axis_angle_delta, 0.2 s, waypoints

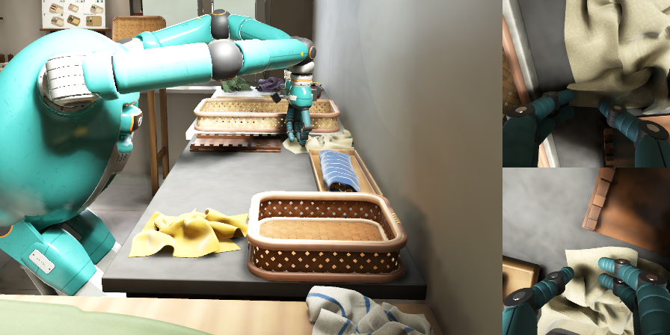R 594 96 36, -1 3 -100, -37 93 3, 30, tips 0 -24 146, 12 23 147, -12 23 147. L 584 240 32, 1 3 -100, -16 -99 -3, 29, tips 0 24 146, 12 -23 147, -12 -23 147. Base. Camera 531 -1445 391, -4 96 -27, 100 4 0

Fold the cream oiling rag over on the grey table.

right position: -0.4 0.1 -0.4; thumb: 0.0 0.0 0.0; index: 0.0 0.0 0.0; middle: 0.0 0.0 0.0
left position: -0.1 -0.2 -0.3; rotation: 0.00 0.00 -1.00 1.0; thumb: 0.0 -0.1 0.0; index: 0.0 0.0 0.0; middle: 0.0 0.1 0.0
base: 0.0 0.0 0.0
